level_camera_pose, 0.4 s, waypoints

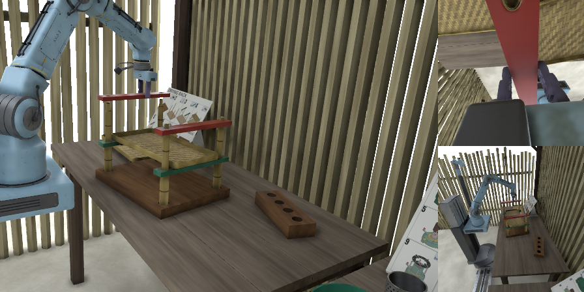R -282 251 1515, 0 100 -1, 68 -1 -74, 39. Base. Camera 1308, 2 28 96, 100 -8 0
R430563629500600499568499426039 B500500500

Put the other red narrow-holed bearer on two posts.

R430564629500600499568499426001 B500499500
